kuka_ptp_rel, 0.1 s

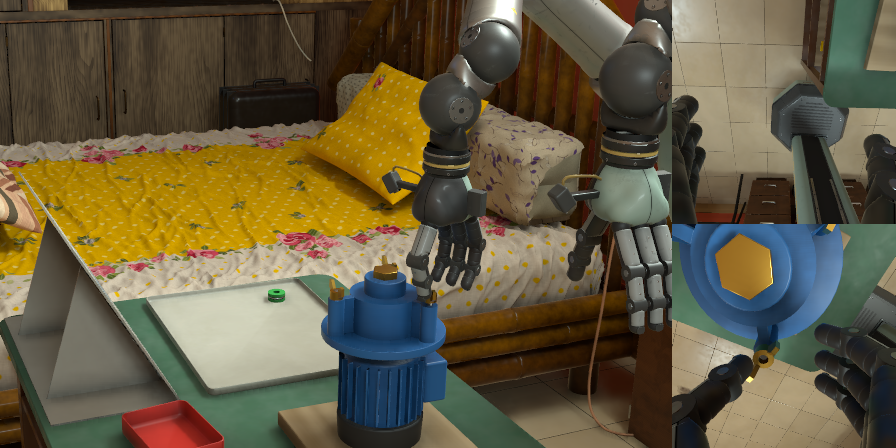R joints 132 9 -127 98 -57 37 -36, 528 -48 264, 0 -1 -100, -85 -53 0, 49, tips 0 -34 145, 23 32 146, 0 32 146, -23 32 146. L joints 147 38 -125 118 -74 39 -108, 448 214 338, 0 0 -100, 0 -100 0, 126, tips 0 76 145, 23 -74 147, 0 -74 147, -23 -74 147. Torso joints 688. Base. Camera 1162 1165 781, -35 -88 -31, -93 37 2

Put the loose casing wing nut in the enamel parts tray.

R: PTP_REL {A1 -0.32, A2 0.16, A3 0.43, A4 0.04, A5 -0.28, A6 -0.19, A7 1.78}
R: GRIP(50.0)
